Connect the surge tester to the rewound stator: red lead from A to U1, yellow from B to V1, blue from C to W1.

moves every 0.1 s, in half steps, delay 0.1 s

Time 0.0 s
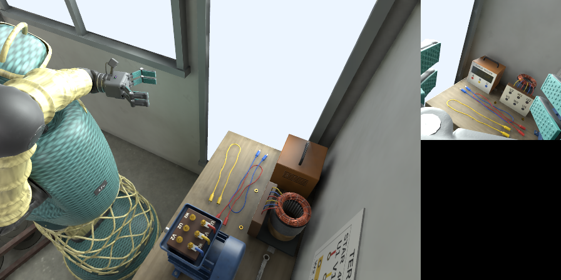C550 R452639415600507493493496400112e415577316

hold
R500496500
R500486500e500488500
R500474500e501472503
R499464502e501460503
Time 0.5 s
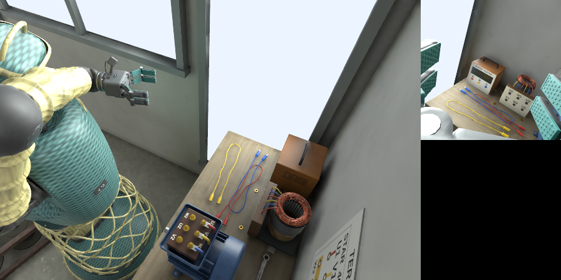C550 R452635415600507493493496400112e415574315

R499454502e498458499
R500446500e496456494
R500448500e496456494
R500460500e500460500
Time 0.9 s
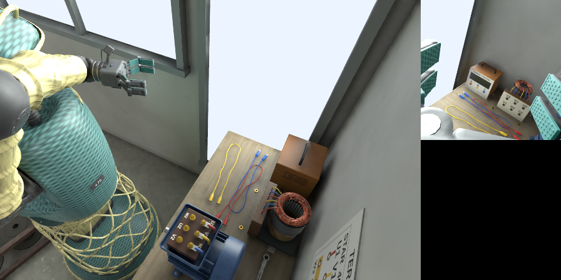C550 R452625416600507493493496400112e414565315

R500462500e502460501
R500460500e500458500
R500458500e500458500
R500458500e500458500
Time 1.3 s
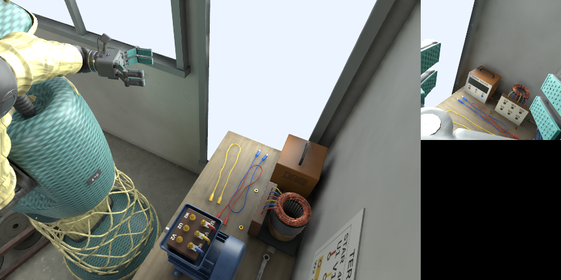C550 R452616416600507493493496400112e414556315

R500458500e500458500
R500458500e500458500
R500458500e500458500
R500458500e500458500
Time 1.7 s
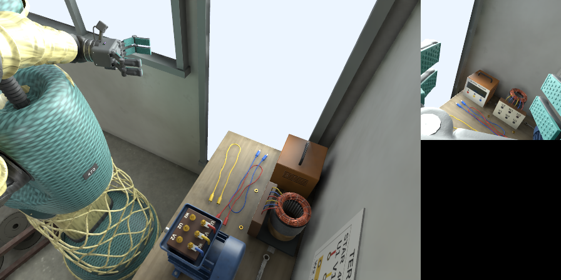C550 R452607416600507493493496400112e414547315

R500460500e502458501
R500464500e503458503
R500472500e505462509
R499484502e504476506
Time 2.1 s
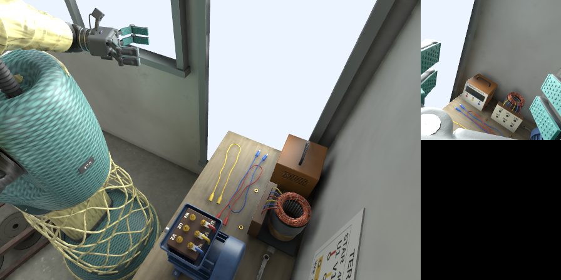C550 R452599415600507493493496400112e415538315

hold
R500500500
hold
hold
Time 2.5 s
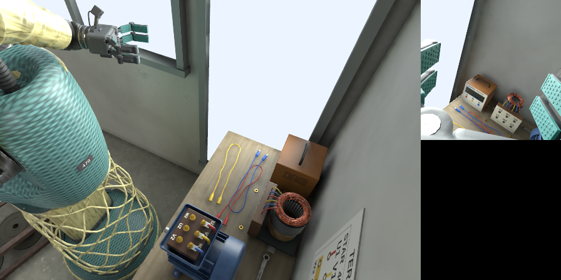C550 R452599415600507493493496400112e415537316

hold
B500500504
B500500514
B500500529
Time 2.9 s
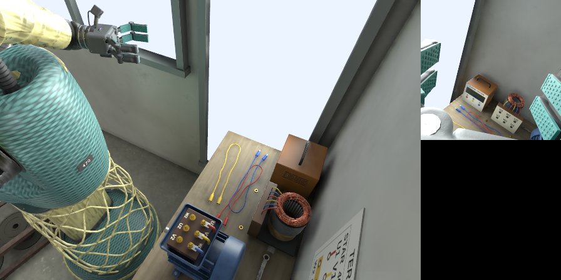C550 R452599416600507494494496400112e415537316

R501500503 B500500544
R500500504 B500500556
B500500565
B500500570
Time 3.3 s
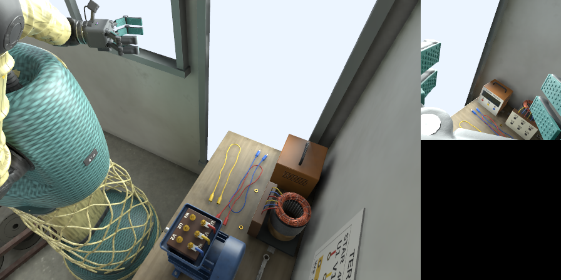C550 R447599430599507508508496400112e424537324

B500500571
B500500567
B500500561
B500500552
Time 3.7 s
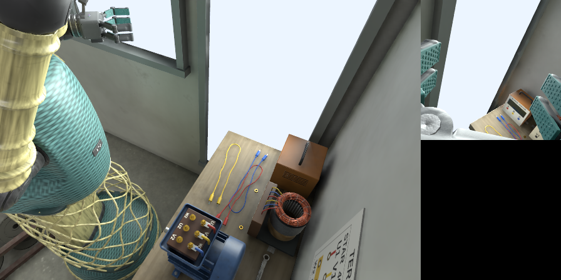C550 R435599450595507530531496405112e437537343

B500500538
B500500524
R501500498
hold
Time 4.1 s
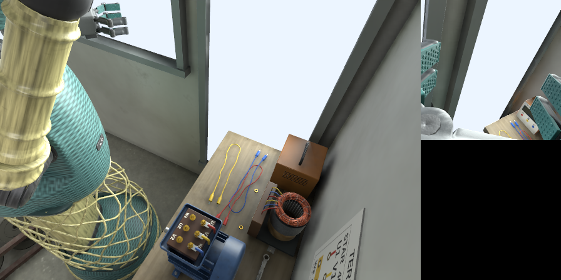C550 R430599456592507538538496408112e441537350

hold
hold
hold
R507508494e492494493
R518518488e481486482
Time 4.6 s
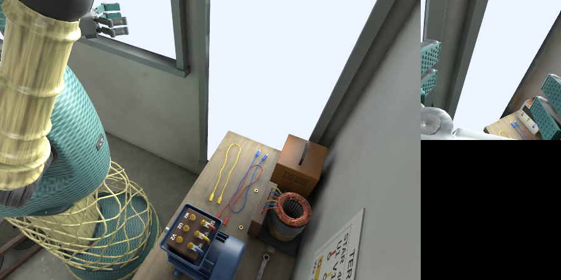C550 R430599456592507538538496408112e440537349

R543530483e487488473
R569540483e516506472
R590542491e540522475
R599540501
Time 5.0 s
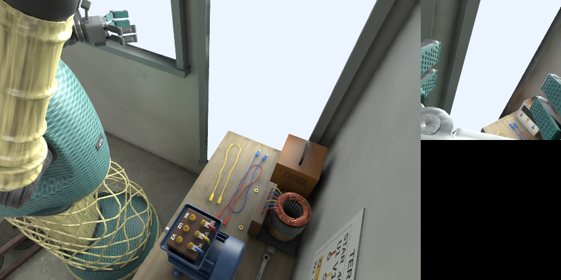C550 R441606452592506538538496408112e442537344

R598536507499500502500
R597532511
R602532515495500507500
R603530517491500512500e543534472
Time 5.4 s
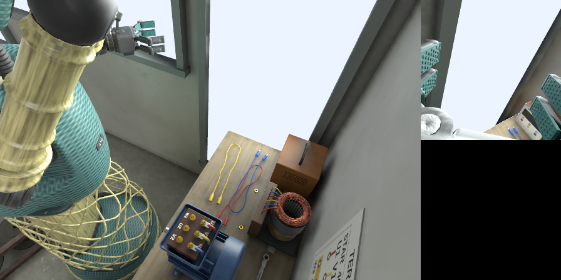C550 R463614454592508537538496408112e453545339

R600528519490500515500e541532467
R598528518488498519500e542536465
R600528519488498525500e543540463
R603528517486498529500e540540464
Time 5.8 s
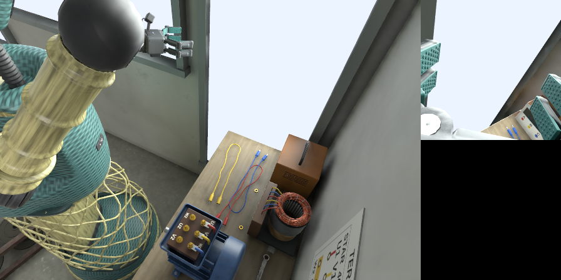C550 R485620457591522536538493408112e462553333

R603528517485496533500
R601528517484496535500
R601528512483496536500
R600530510482494540500
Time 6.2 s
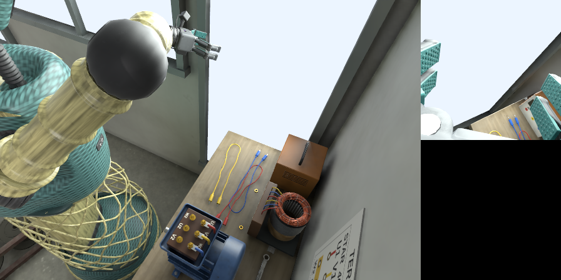C550 R508627461582547533542492409112e470561328

R596534502484494541500
R595536495484494541500
R587536483484494539500
R578538471485492537500
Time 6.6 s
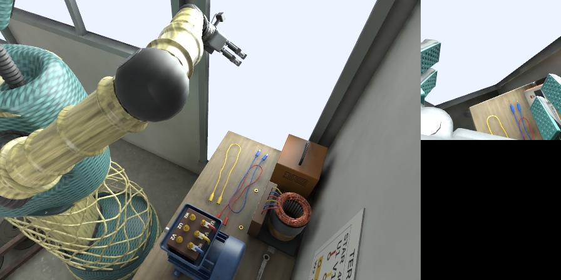C550 R529635460562573528547494412112e478572326

R563542456487492533500
R551546443488494530500
R533548427488494519500
R518550417488494513500e514536439
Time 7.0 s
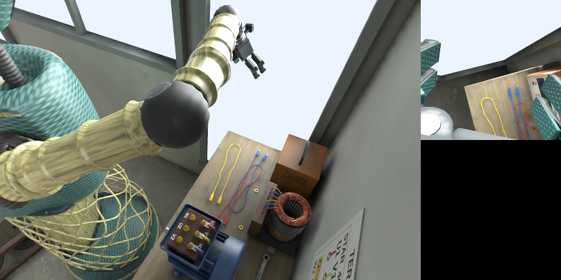C550 R542645449541588523553498415112e485584319

R504552409491494507500e507532428
R496552408493494501500
R488554407492494499500
R482552411491494501500
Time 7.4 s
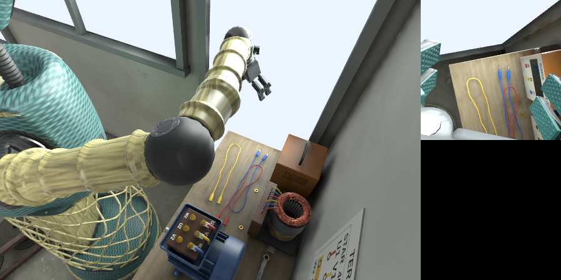C550 R543655432537591520557495418112e485588307

R475554412490494503500
R472556413490494503500
R468556412491494501500
R465556415491494501500
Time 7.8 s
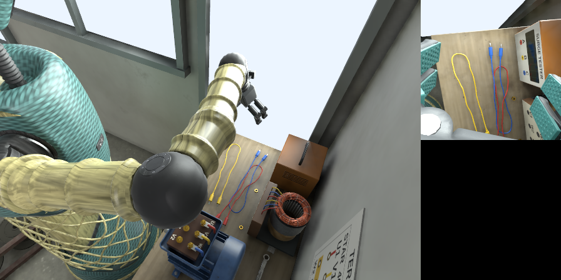C550 R537668410536592516561489422112e481592287

R463558416489492500500e481520434
R463558421487492499500
R463558421486494499500
R461556420484494498500
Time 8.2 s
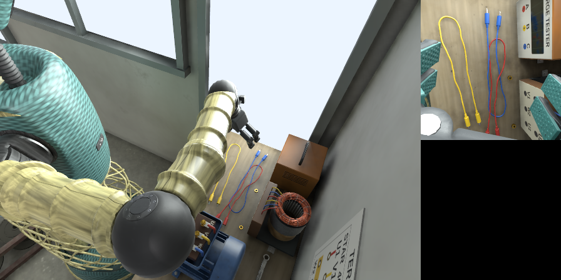C550 R529681392536593510565483426112e476595273

R459556419480496501500
R457558418476496506500
R457558420472496510500e491506479
R454556421473496515500
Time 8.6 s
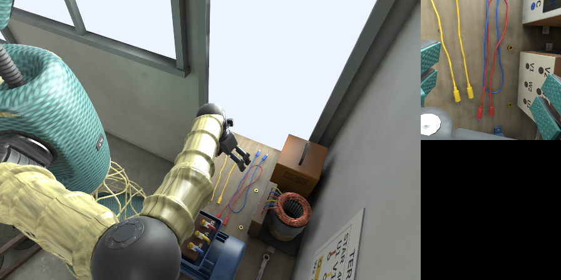C550 R521692377535593500568474431112e473596268

R452554421475498520500
R452550421479498520500
R455548428486498514500
R464542440
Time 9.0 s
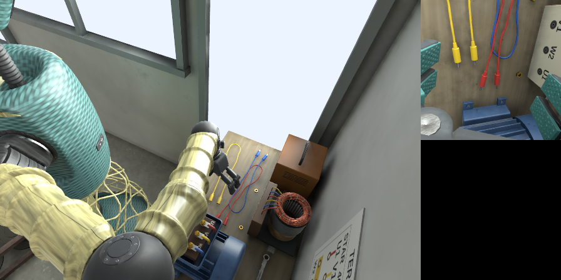C550 R511704359524596484573471438112e470598262

R478532463499500504500
R492524482e497522481
R500512496e502512494
R501504498e501500503
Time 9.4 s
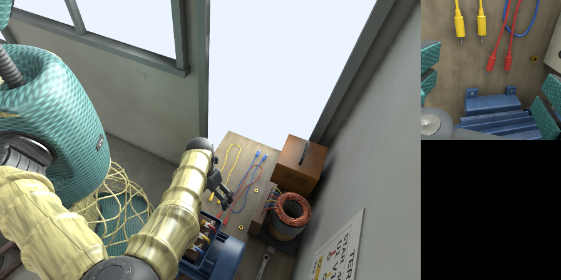C550 R505711350521596482575472439112e468602256

Re500498500
R498498499
R501500498500502500460
R509510495500500500460
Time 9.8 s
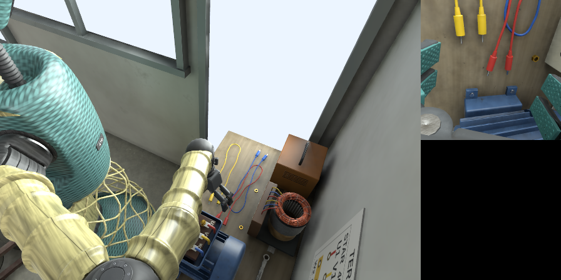C550 R505712350521596482574472439112e468602256

R516524491500500500460
R521548485500500500460
R523564481500502500460
R516554487500502500466
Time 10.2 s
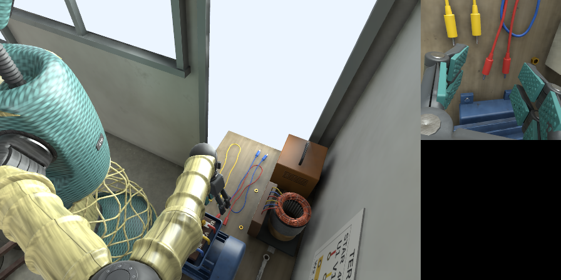C550 R508717348521596482574472439059e469605256

R506536496
R500524500
R499518502
R500516500e504516500
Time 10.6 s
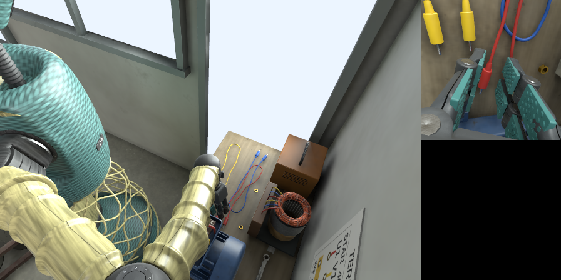C550 R510727346520596482574473438025e472611257

R500514500
hold
hold
hold
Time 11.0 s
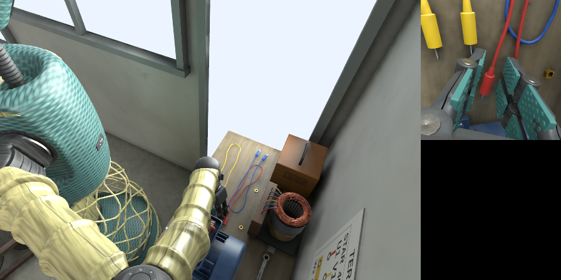C550 R511729346521596482574472438025e472613256

hold
R500502500
R499506502
hold
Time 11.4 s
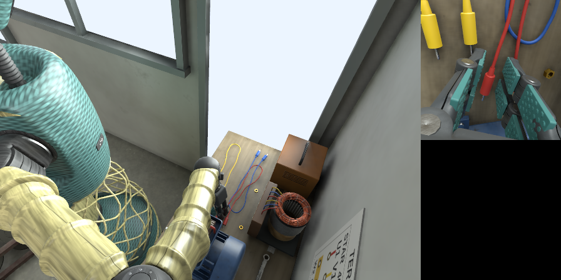C550 R510730346521596482574472438025e472613256

hold
hold
R504502501498500499495
R507502505498500499490
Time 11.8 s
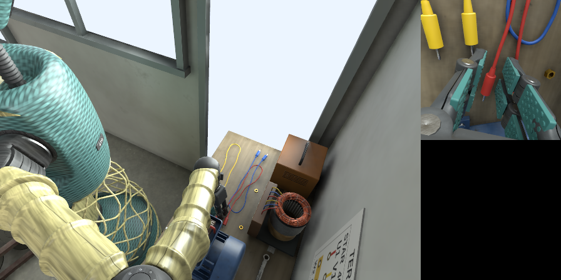C550 R510730346521596482574473438024e472613257

hold
R501502503
R500502500
hold
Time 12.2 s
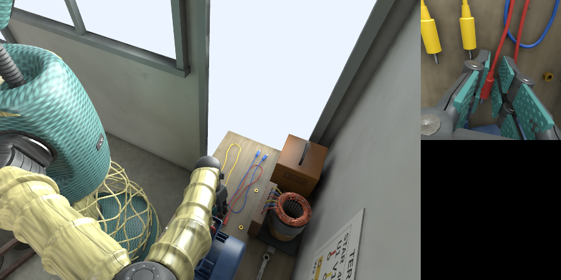C550 R511730347521596481574472439014e473613257

R500502500500500500486
hold
hold
hold
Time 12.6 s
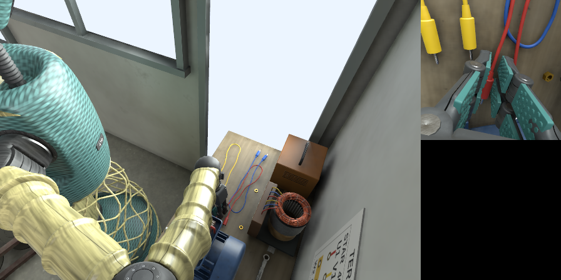C550 R511730347521596481574472439012e473613257

hold
hold
hold
hold
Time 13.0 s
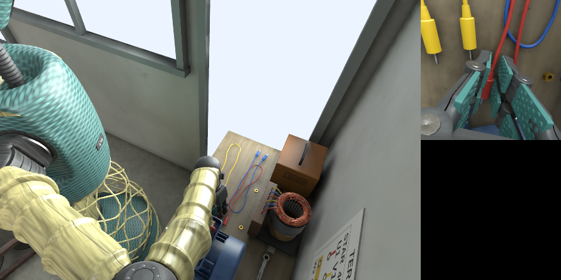C550 R511730347521596481574472439012e473613258

hold
hold
R499488504
R499470513500498500500
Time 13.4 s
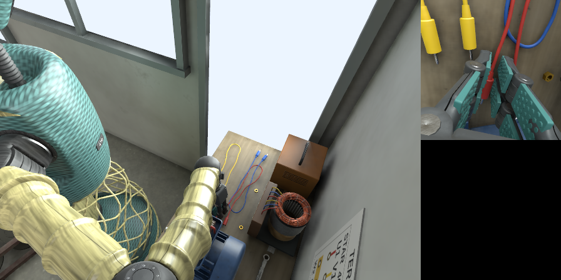C550 R511729347521596481574472439012e473612258

R509448538502494501500
R520436562501486503500
R535442581506472502500e517476539
R542454588511456500500e514490529
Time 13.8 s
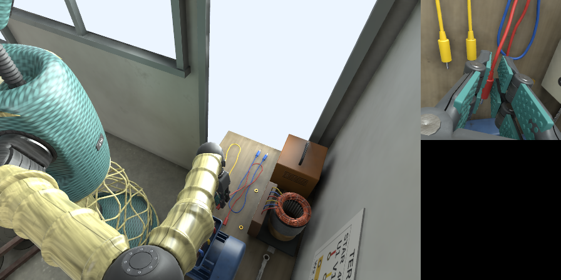C550 R515717359522596485581474447012e475606264

R544464589515446495500e511502515
R545470587517440490500
R544478589509436488500
R543484586500436489500
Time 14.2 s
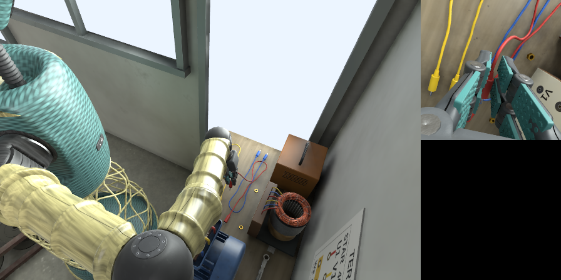C550 R525711378529596505595472484012e478606270

R543490586493436491500
R542492584488436491500
R540494578486438492500e530502566
R541494581485438494500e531510568
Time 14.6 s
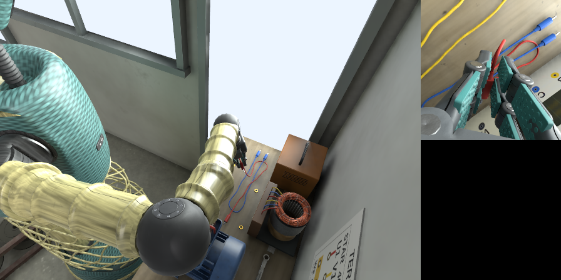C550 R534709395530595511590468531012e485605284

R539500585484438502500
R539506587483438510500
R541520585487442516500
R547528581490446520500
